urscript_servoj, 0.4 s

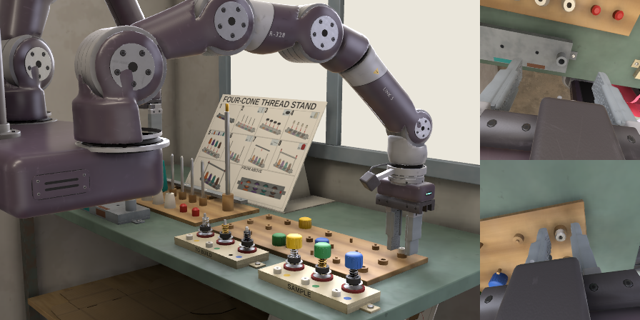R joints 12 67 15 51 1 47 -13, 579 -297 32, 0 1 -100, 0 -100 -1, 29. L joints 20 15 27 103 0 35 -20, 396 310 190, 0 0 -100, 0 -100 0, 94. Torso joints 747. Base. Camera -360 -944 385, 63 75 -17, 76 -65 -1
servoj([0.2108, 1.1765, 0.2648, 0.8826, 0.0158, 0.8219, -0.2210]) # right
rq_move(177) # right
servoj([0.3491, 0.2587, 0.4794, 1.8003, 0.0005, 0.6032, -0.3496]) # left
rq_move(0) # left
set_torso([0.747])
set_base([0.000, 0.000, 0.0000])

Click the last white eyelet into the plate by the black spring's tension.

servoj([0.2111, 1.1772, 0.2645, 0.8823, 0.0154, 0.8228, -0.2211]) # right
rq_move(255) # right
